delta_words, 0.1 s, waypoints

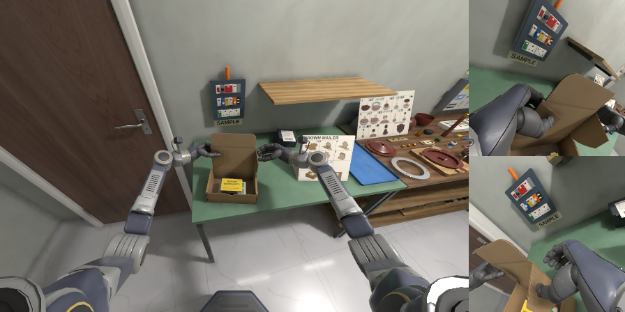R 116 482 522, -94 35 -1, 2 7 100, 42, tips 14 19 124, 21 76 125, 4 76 125, -12 76 122, -28 78 109. L -73 484 532, 94 34 -3, -3 -1 -100, 3, tips 15 -41 122, 21 -59 125, 4 -59 125, -12 -59 122, -28 -58 109. Base. Head 0 43. Camera 668, 0 68 73, 100 0 0

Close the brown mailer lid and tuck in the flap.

R left 30 near 3 tipaway 0 close 26t502523496i500488498m500494499r500497500l500496500 L right 0 tipaway 0 close 3t502477489i499514495m500506498r501503499l500501500 B500501500 E498499
